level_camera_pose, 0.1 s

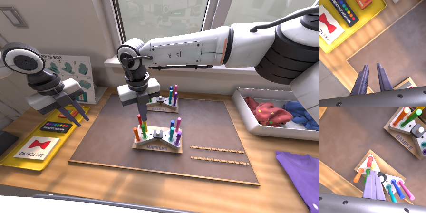R -68 365 277, -1 100 0, 91 1 42, 0. L -329 368 263, 0 100 0, 58 0 81, 25. Base. Camera 528, 0 73 68, 100 0 0
R483591319499600500591501542000 L418592316500600500558500581025 B500500500

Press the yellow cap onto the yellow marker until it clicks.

R483595319500600500591500542000
